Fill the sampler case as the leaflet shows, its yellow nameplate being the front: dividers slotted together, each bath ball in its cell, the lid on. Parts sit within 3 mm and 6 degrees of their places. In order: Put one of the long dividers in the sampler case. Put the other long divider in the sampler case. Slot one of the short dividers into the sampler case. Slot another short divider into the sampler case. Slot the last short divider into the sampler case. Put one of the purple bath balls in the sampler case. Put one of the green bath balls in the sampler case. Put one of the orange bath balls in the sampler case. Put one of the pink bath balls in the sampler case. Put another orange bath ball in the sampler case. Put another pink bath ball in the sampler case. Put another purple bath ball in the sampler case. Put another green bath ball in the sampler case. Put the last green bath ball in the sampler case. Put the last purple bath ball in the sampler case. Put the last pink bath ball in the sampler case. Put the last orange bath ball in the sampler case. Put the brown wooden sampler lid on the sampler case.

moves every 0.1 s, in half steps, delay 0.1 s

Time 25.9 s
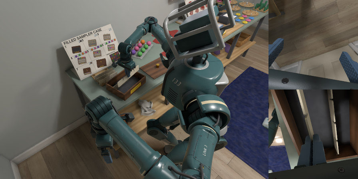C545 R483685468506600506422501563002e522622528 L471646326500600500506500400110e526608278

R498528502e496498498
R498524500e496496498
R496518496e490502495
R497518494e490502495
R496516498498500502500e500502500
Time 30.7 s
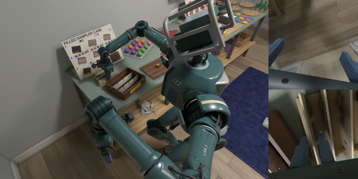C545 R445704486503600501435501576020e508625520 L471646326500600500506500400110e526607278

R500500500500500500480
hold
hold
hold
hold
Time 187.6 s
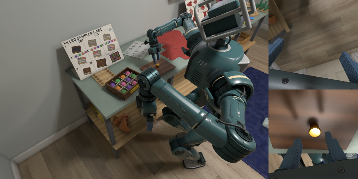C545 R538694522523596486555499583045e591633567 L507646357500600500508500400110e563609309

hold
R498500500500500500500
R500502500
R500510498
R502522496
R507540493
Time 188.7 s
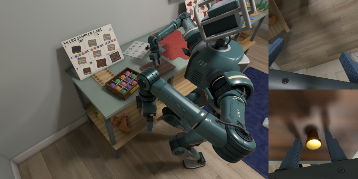C545 R540706520523596487555498583045e589632567 L507646357500600500508500400110e563609309

hold
R500498500500500500460
R498500500500500500460
R498500500500500500460
R500500500500500500464
hold
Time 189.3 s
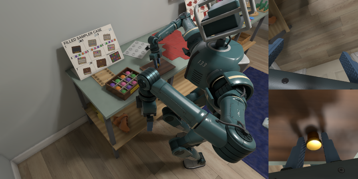C545 R540706520523596487555498583027e589632567 L507646357500600500508500400110e563609309

hold
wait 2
R500488500
R500474500
R500450498e514504501
R498430496e512504501
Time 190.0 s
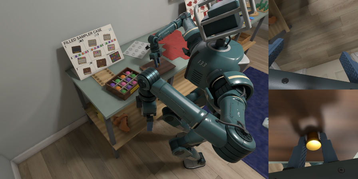C545 R540702520523596487555498583027e590633567 L507646357500600500508500400110e563609309

R487422489500498502500e492502499
R472428477500496502500e464500501
R453450464500494500500
R438470452500492500500
R428486446498492502500
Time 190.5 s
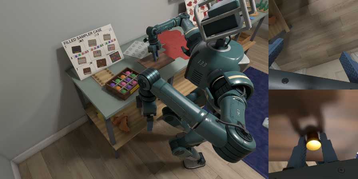C545 R532685514523597488552498585027e577633566 L507646357500600500508500400110e563609309

R427496441498492502500
R425500441500492502500e400494469
R423500441500492504500e405490464 Le500496500
R423500441500492504500e411492458
R423502441500494504500e416494452
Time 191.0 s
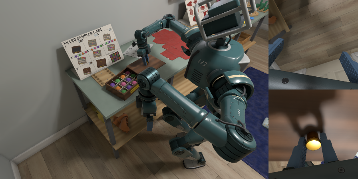C545 R512685498522597490545499589027e550631557 L507646357500600500508500400110e563609309

R423500441500494502500e418498447
R423498441500492502500e426500445
R425500441500492504500e431496440
R425500443500492504500e435500436
R428500448500492504500e443502437
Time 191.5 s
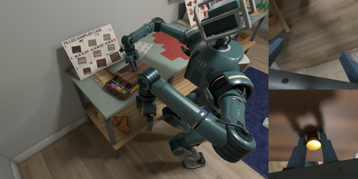C545 R491685482521597492539500592027e530631541 L507646357500600500508500400110e563609309

R436502454500494502500e453500440
R453500468500496502500e466498453
R472498479
R487498493
R496498500
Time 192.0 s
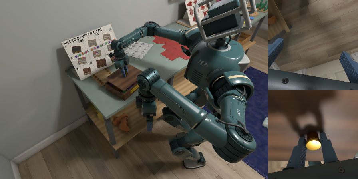C545 R479686472520598492535500594027e522631530 L507646357500600500508500400110e563609309

hold
hold
R500504500
R498508498502500502500
R498512500
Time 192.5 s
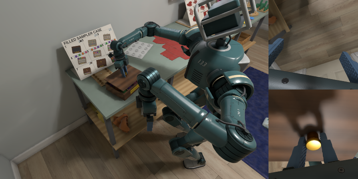C545 R478687472519598493535500594027e522631530 L507646357500600500508500400110e563609309

R500510500502498500500
R500510500
R500510498
R506508501
R510504501
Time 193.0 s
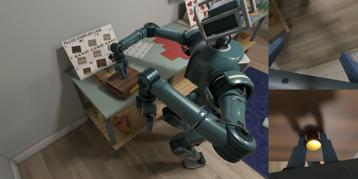C545 R479690472519598494534499594027e522633530 L507646357500600500508500400110e563609309

R506504503500500498500
R500506500500500496500
R500508500501500494500
R500506500499500494500
R498504500499500494500
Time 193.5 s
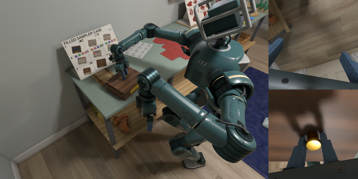C545 R479692472524597493535498594027e521634529 L507646357500600500508500400110e563609309

R498504500
R498504500
R500506500500500500519
hold
hold
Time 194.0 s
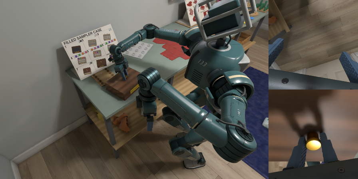C545 R479693472525597493535497594041e520634528 L507646357500600500508500400110e563609309

hold
hold
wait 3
R496482502
R493462505
R497440510
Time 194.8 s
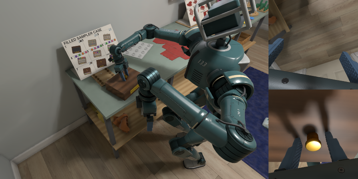C545 R478691473525597493535498594046e520633528 L507646357500600500508500400110e563609309

R505428516
R529428531
R554438545
R566444550
R564448548
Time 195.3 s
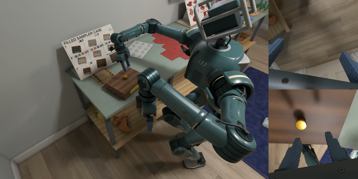C545 R486673481524597493535498594046e528626538 L507646357500600500508500400110e563609309

R551460537
R534472525
R517488512
R506496505
hold
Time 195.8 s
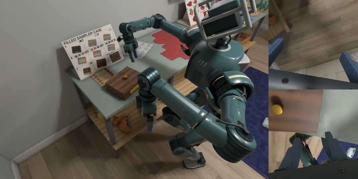C545 R495665488525597493535498594046e534625545 L507646357500600500508500400110e563609309

hold
hold
hold
hold
hold
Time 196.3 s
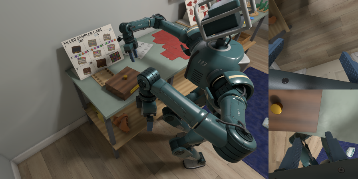C545 R495665488525597493535498594046e534625545 L507646357500600500508500400110e563609309

hold
hold
hold
hold
hold
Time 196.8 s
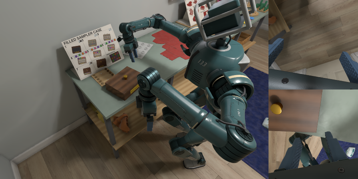C545 R495665488525597493535498594046e534625545 L507646357500600500508500400110e563609309

done
